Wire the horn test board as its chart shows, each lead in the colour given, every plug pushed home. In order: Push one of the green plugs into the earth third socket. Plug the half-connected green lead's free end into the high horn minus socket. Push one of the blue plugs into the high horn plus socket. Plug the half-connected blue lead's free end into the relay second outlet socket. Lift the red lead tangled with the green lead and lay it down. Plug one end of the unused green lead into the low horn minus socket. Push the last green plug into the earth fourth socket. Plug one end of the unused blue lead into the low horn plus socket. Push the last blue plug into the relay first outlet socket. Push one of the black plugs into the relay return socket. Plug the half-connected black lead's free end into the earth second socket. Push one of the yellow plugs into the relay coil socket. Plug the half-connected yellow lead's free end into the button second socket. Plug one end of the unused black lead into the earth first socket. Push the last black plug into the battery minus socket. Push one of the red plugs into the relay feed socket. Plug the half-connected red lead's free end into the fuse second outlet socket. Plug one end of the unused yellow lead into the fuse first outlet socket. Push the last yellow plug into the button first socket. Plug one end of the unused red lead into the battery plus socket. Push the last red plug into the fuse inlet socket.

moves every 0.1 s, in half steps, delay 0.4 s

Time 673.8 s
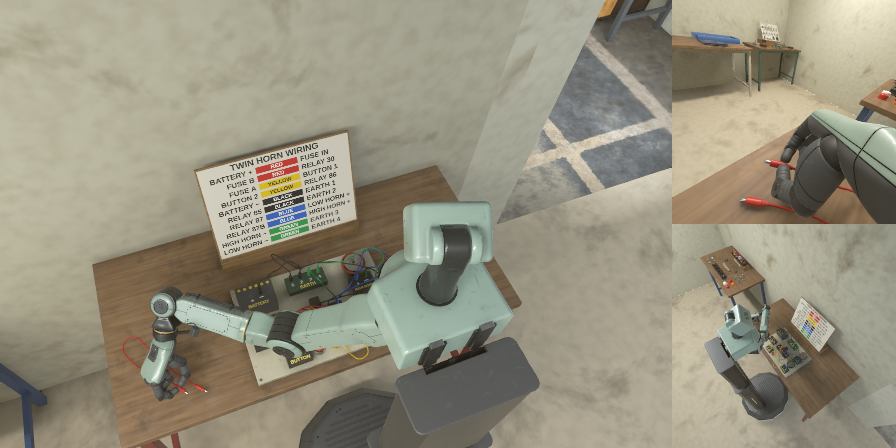C556 R405879367531591473434500425000t523542629i525565631m508553578r486551569e486829383

R502430526514536511500t501510495
R505426531517540511500
R511430539519544510500i501490494
R519440549521544510500
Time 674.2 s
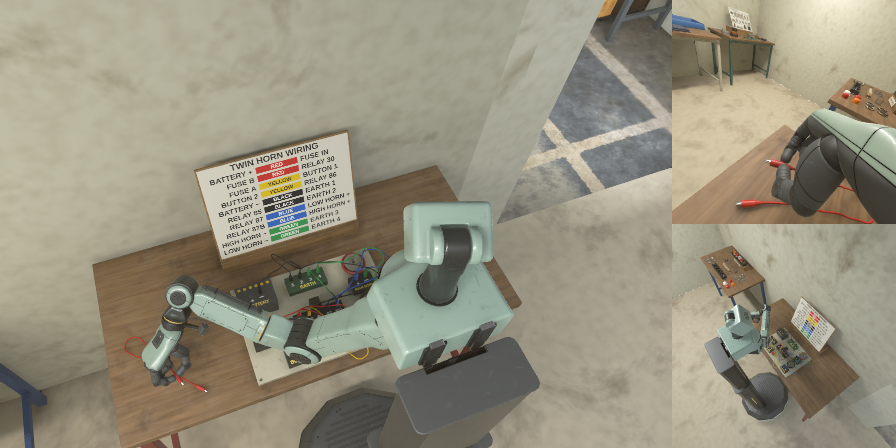C556 R405866372516595475419498441000t522542629i525565631m508554576r486551568e496836382

R530452561522546507500
R540464572523548506500
R544470581526548502500
R548474583527548500500
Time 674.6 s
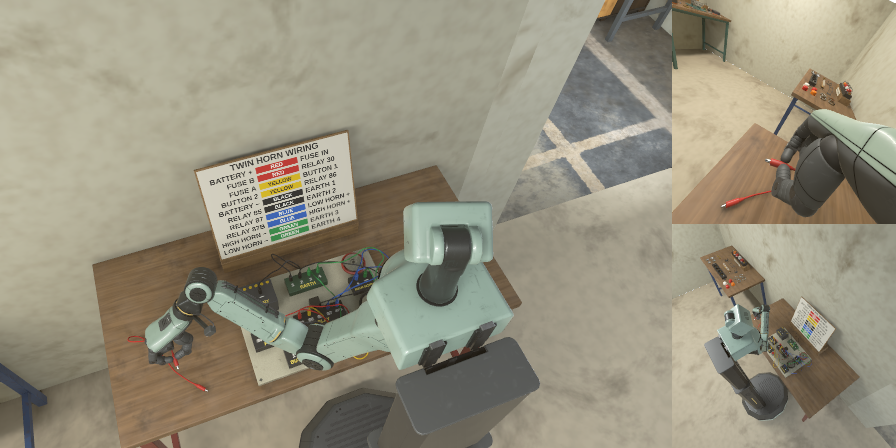C556 R406851381501599486405497470000t523542629i525565631m508554576r486551568e503840379

R548476583526548498500
R549480581527550495500
R550490575528550492500
R551504568528548490500
